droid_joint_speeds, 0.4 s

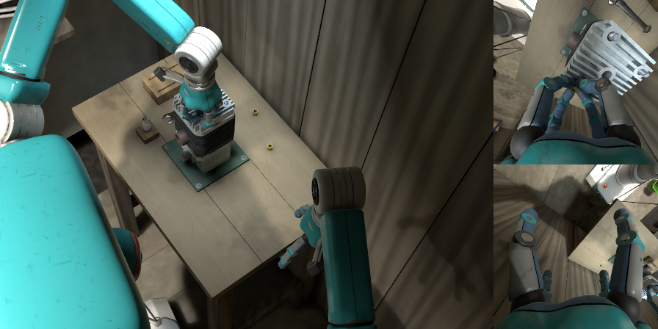R joints 88 46 -50 95 97 -112 -21, 454 -159 318, 0 0 -100, -1 100 0, 126, tips 0 -73 123, 72 0 123, 0 72 123, -72 0 123. L joints 130 63 -125 117 -59 59 144, 404 233 235, 1 0 -100, 4 100 0, 7, tips 0 9 121, 11 0 121, 0 -11 121, -11 0 122. Torso joints 426. Base. Camera 94 -497 1399, 26 43 -86, 89 -45 4

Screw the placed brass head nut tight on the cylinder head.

[0.00, 0.00, 0.00, 0.01, 0.00, 0.00, 0.01, 0.00, 0.000, 0.000, 0.000, 0.000, 0.000, 0.000, 0.000, 0.000, 0.000, 0.000, 0.000, 0.000, -0.24, 0.12, 0.33, 0.02, -0.16, 0.19, -1.98, 1.00, 0.000, -0.014, -0.014, -0.017, 0.000, -0.026, 0.000, 0.019, -0.030, 0.017, 0.000, -0.028, 0.001, 0.000, 0.000, 0.000]
